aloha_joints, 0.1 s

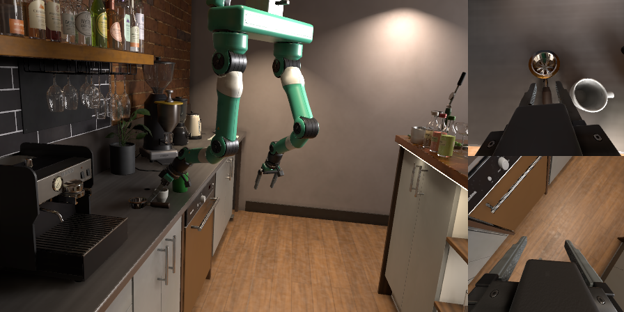R joints 26 -43 109 -2 -41 3, 110 -258 912, 38 -21 -90, -48 -88 0, 80. L joints -6 -6 83 -31 -51 55, 346 260 919, 50 35 -79, 57 -82 0, 40. Torso joints 505. Base. Camera -867 1257 1471, 60 -77 -22, -78 -62 5
[-0.107, -0.100, 1.447, -0.539, -0.892, 0.954, 0.50, 0.456, -0.750, 1.906, -0.028, -0.709, 0.060, 1.00, 0.505, 0.000, 0.000, 0.000]

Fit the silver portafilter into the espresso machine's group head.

[-0.045, -0.006, 1.245, -0.529, -0.785, 0.938, 0.50, 0.456, -0.750, 1.906, -0.028, -0.710, 0.060, 1.00, 0.505, 0.000, 0.000, 0.000]
